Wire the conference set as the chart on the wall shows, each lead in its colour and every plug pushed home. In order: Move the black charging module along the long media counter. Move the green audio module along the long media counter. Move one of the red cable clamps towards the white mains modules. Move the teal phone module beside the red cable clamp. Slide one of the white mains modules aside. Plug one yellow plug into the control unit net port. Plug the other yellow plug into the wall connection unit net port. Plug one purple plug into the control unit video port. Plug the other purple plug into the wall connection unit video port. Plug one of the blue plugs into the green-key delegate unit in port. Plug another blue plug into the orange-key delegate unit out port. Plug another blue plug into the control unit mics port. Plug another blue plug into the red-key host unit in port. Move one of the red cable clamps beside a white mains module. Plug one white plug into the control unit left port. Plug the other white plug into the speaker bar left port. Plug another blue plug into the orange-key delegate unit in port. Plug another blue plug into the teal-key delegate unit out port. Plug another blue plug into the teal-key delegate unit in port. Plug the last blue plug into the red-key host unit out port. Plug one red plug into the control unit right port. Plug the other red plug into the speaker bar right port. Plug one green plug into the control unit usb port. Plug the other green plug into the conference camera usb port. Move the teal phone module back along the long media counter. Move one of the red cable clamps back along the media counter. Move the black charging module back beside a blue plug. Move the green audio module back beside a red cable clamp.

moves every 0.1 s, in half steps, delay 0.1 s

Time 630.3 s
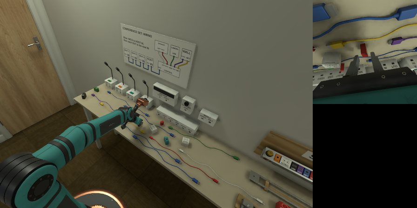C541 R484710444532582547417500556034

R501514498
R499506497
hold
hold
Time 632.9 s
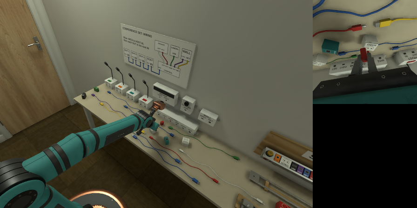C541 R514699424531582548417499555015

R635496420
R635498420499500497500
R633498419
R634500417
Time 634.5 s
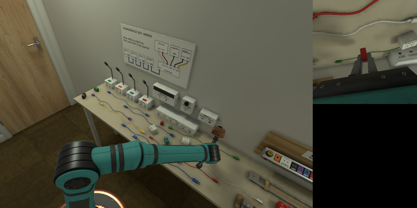C541 R596703377531582549416500553015

R515548505
R504530501
R500518500
R498512499
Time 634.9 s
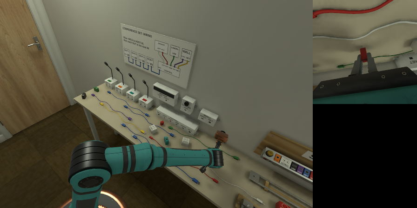C541 R601711377531582549416500554015

hold
R497502501
hold
hold
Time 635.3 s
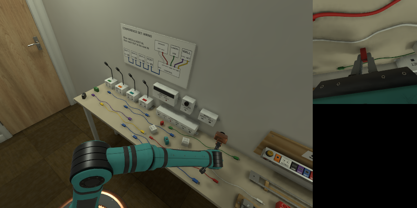C541 R601713376531582549416500554015

hold
hold
R495498503
hold
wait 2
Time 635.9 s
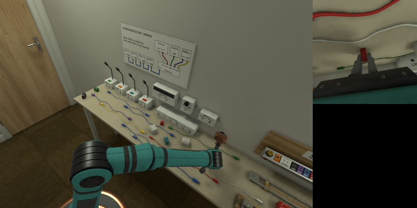C541 R600713377531582549416500554015

hold
R498498499500498500515
hold
hold
R497496501500500500500
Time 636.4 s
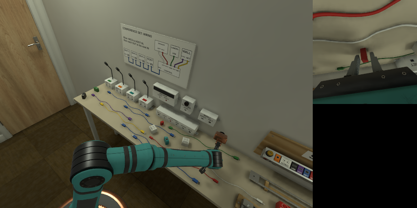C541 R600714377531582549415500553030

R498492499
R495478496
R489460494500502500500
R470440496500506500500
R444428505500514500500
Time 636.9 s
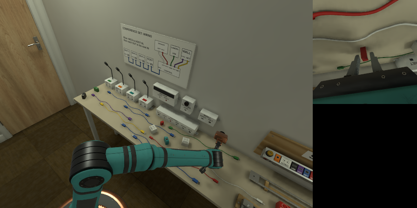C541 R600712377531582549415500553030

R412440524500524500500
R387460543500534500500
R372480557500540500500
R364492563500542500533
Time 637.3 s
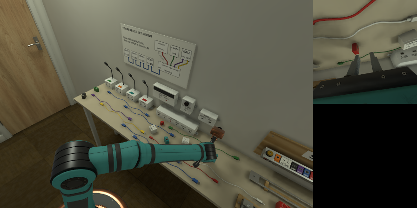C541 R590703379535582545421500562030

R361496564500542500500
R361496564500542500500
R361496566500542500500
R361496566500542500500
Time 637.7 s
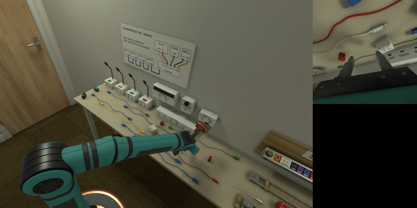C541 R569702388544582536437500578063

R360496564500542500500
R362496563500542500500
R372496557500540500500
R387496552502536501500
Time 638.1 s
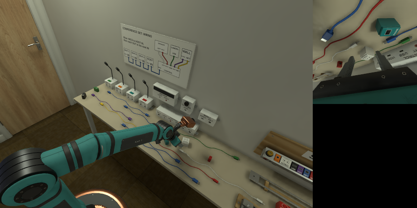C541 R548702398551582525455500589063

R414498539502528501500
R439498526502520501500
R462498515
R477498507500506500500
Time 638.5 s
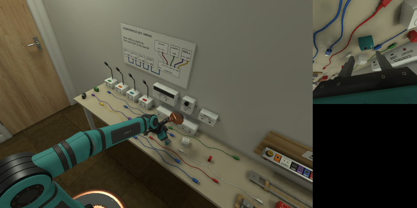C541 R533702405555582517471500596063

R486498504500504500500
hold
hold
hold
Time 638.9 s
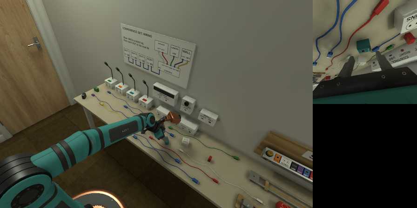C541 R530702407555582515474500597063

hold
hold
hold
hold
R501498496
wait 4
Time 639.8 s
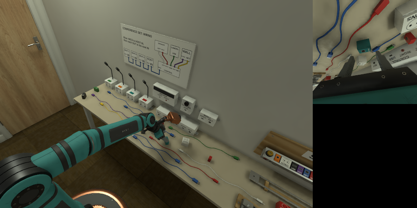C541 R531702406555582515474500597063

R508512501
R516526503500502500500
R520544504
R518554504
R512550502
